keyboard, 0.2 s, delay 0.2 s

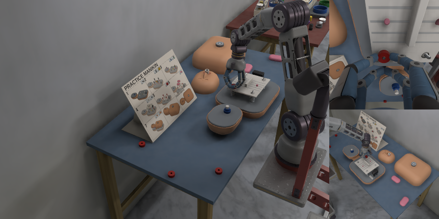R 300 989 1507, -10 98 -16, 84 0 -55, 23, tips 18 -19 147, 18 19 146, -18 5 142, -18 -5 142. Base. Camera 1108, -3 60 80, 100 5 0

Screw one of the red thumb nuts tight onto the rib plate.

> a1 r3 z2 index 0 1 -1 ring 0 -1 -1
